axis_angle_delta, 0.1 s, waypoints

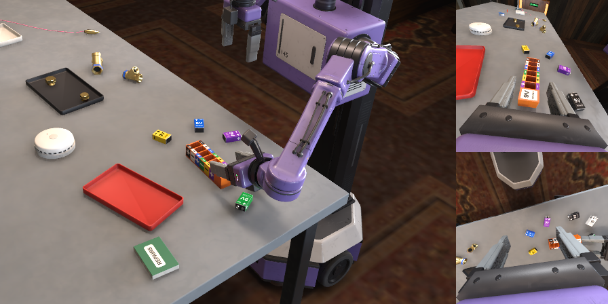R 418 68 230, 0 0 -100, 0 100 0, 94. L 593 273 66, 0 -92 -40, -100 0 0, 64. Camera 1221 1063 853, -50 -63 -60, -81 59 6

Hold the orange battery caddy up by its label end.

right position: 0.0 0.0 0.0
left position: 0.1 -0.4 -2.4; rotation: 0.66 -0.12 -0.74 1.1
